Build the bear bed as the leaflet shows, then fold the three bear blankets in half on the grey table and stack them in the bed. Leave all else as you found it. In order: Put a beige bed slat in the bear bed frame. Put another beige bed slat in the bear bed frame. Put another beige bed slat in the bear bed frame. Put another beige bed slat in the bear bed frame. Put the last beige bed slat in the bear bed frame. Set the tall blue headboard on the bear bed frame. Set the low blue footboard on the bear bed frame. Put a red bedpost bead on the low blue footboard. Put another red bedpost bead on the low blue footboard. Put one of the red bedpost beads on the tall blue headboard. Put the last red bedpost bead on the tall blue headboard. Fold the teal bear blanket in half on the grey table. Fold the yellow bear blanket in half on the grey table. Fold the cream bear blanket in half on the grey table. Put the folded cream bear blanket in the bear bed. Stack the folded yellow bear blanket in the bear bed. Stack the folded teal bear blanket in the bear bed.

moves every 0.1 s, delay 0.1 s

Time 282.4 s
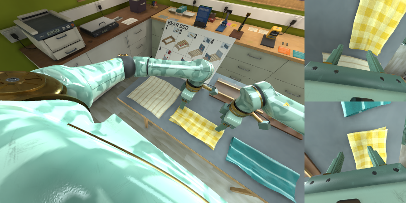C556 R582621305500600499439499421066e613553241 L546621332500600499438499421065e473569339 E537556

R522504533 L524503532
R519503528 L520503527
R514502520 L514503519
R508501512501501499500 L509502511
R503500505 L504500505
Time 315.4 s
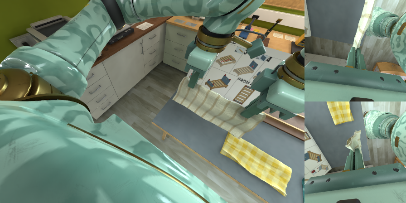C556 R563565287501600500439500421002e616523238 L532565311500600500439500421002e471526347 E537556

B500485500
B500482500
B499479500
B499475500
B500472500
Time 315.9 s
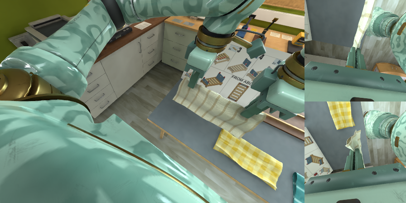C556 R563565287500600500439500421002e615523238 L532565311500600500439500421002e471526347 E537556

B500470500
B499467500
B499464500
B500462501
B500459501
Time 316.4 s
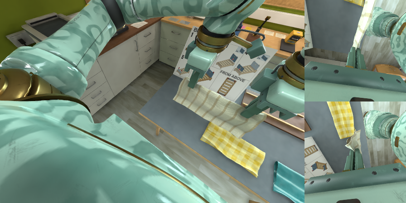C556 R563565287501600500439500421002e615523238 L532565311500600500439500421002e471526347 E537556

B499456500
B499454500
L500499498 B499452500
B499450500
B500448500
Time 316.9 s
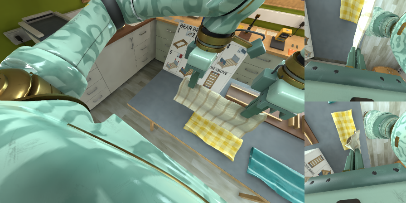C556 R563565287500600500439500421002e615523239 L532565311500600500439500421002e471526347 E537556

B500446500
B499445501
B499443501
B499442500
B499441500
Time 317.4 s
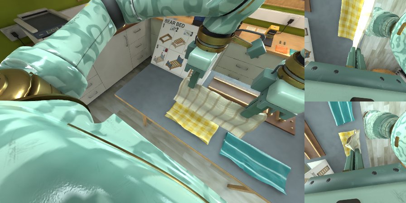C556 R563565287500600500439500421002e615523239 L532565311500600500439500421002e471526347 E537556

B499439500
B499439500
B499438500
B499438501
B499438501
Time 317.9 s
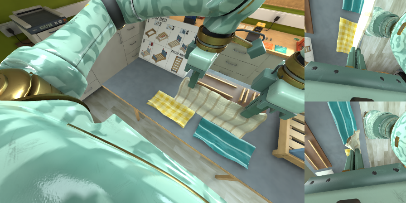C556 R563565287500600500439500421002e615523239 L532565311500600500439500421002e470526347 E537556

B499437500
B500438500
B500438500
B499438500
B499439500
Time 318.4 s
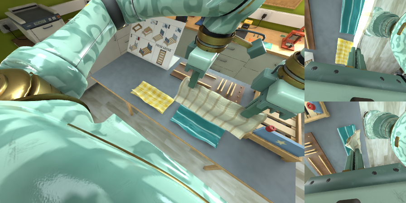C556 R563565287500600500439500421002e615523239 L532565311500600500439500421002e470526347 E537556

B499440501
B499441501
B499442500
B499444500
B499445500
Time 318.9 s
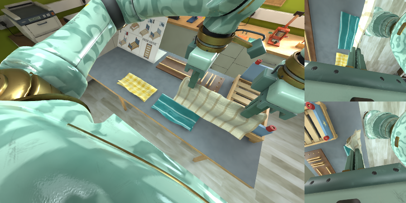C556 R563565287500600500439500421002e615523239 L532565311500600500439500421002e470526347 E537556

B499446500
B500448500
B500451501
B499452501
B499454500
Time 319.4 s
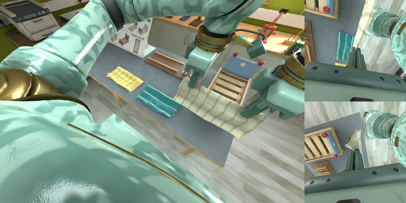C556 R563565287500600500439500421002e615523239 L532565311500600500439500421002e470526347 E537556

B499457500
B500460500
B500462500
B499464500
B499467500
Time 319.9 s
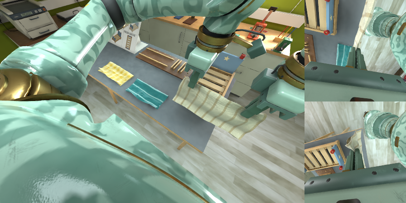C556 R563565287500600500439500421002e615523239 L532565311500600500439500421002e470526347 E537556

B500470500
B500473500
B500477500
B500480500
B499482500
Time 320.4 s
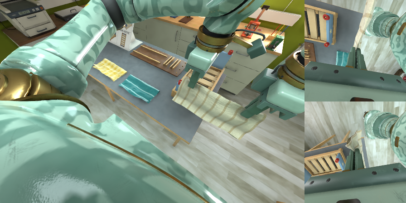C556 R563565287500600500439500421002e616523238 L532565311500600500439500421002e471526346 E537556

B499485501
B500489500
B500493500
B500496500
B500498501
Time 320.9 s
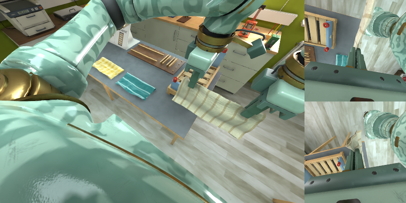C556 R563565287500600500439500421002e615523239 L532565311500600500439500421002e470526347 E537556

B500497505
B500494512
B501490519
B501486525
B501483532
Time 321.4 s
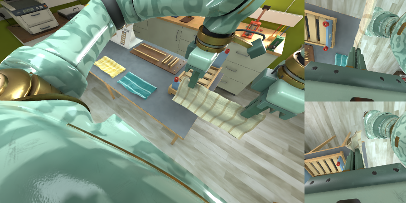C556 R563565287501600500439500421002e615523239 L532565311500600500439500421002e471526347 E537556

B501479539
B501476545
B502473550
B502470556
B503467561
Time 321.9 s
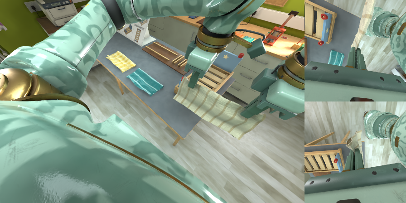C556 R563565287501600500439500421002e615523239 L532565311500600500439500421002e471526347 E537556

B503465566
B503462570
B503460574
B504459577
B505457580
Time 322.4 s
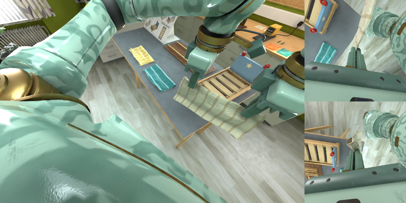C556 R563565287501600500439500421002e615523239 L532565311500600500439500421002e471526347 E537556

B505456582
B504456583
B504455584
B505455584
B505454584
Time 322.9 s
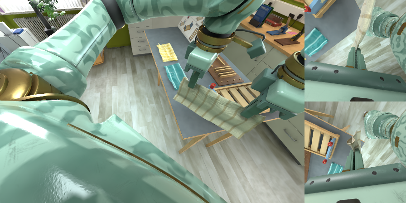C556 R563565287500600500439500421003e615523239 L532565311500600500439500421002e471526347 E537556

B504455584
B504456583
B504457581
B504458579
B504459575
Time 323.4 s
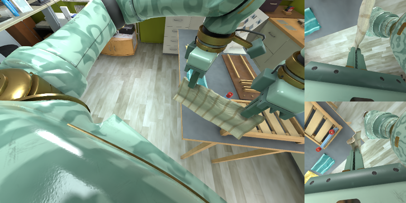C556 R563565287500600500439500421003e615523239 L532565311500600500439500421002e471526347 E537556

B504461571
B503463568
B503466564
B503469559
B502472553
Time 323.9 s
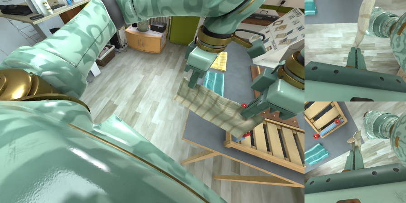C556 R563565287500600500439500421003e615523239 L532565311500600500439500421002e470526347 E537556

B501474547
B501477542
B501481536
B501485529
B501488522
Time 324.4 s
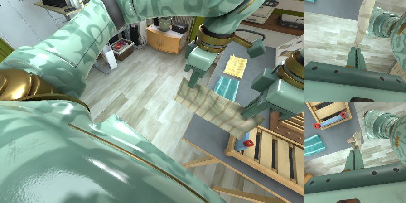C556 R563565287500600500439500421003e615523240 L532565311500600500439500421002e470526347 E537556

B501492515
B500495509
B500497503
B501492500
B502484499
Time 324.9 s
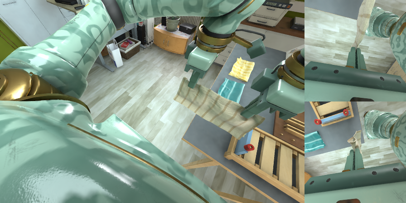C556 R563565287501600500439500421003e616523238 L532565311500600500439500421002e471526347 E537556

B503474500
R503500498501500501500 B505465500
B506457500
B507451499
B507446499
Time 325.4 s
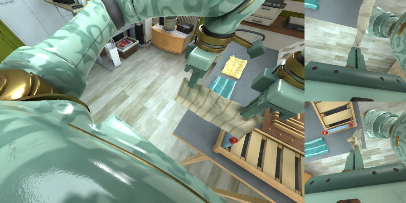C556 R563565287500600500439500421003e616523238 L532565311500600500439500421002e471526347 E537556

B508442500
B508440500
B508439499
B508439499
B508440500
